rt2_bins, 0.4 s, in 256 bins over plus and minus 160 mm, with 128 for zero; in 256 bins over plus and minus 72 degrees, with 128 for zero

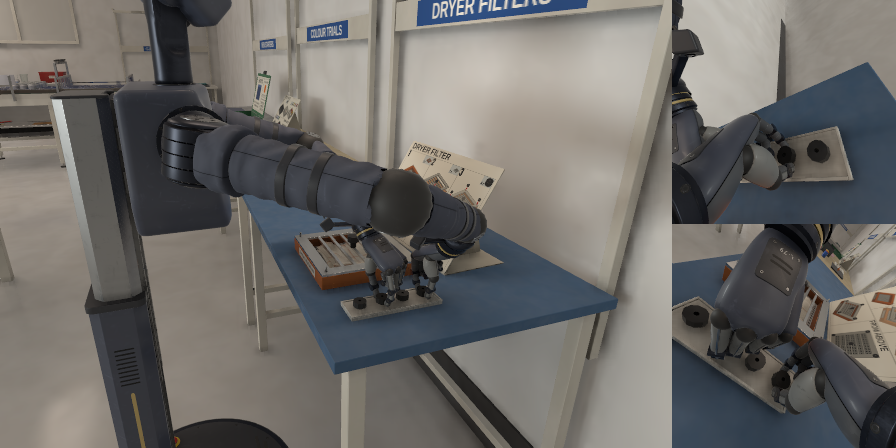R 532 -185 884, 0 0 -100, -7 100 0, 11, tips 15 28 124, 15 65 125, 6 44 69, -10 40 61, -21 39 55. L 428 -183 884, 0 0 -100, -35 94 0, 10, tips 12 -30 124, 17 -66 125, 6 -44 68, -10 -40 61, -21 -40 55. Base. Camera 35 -962 1388, 32 88 -36, 94 -34 0

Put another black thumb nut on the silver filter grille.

0 128 128 142 128 128 128 255 127 119 133 126 137 133 128 128 125 128 129 126 127 129 126 128 128 142 128 128 128 254 126 141 136 125 115 137 128 128 125 128 127 126 127 128 126 128 128 128
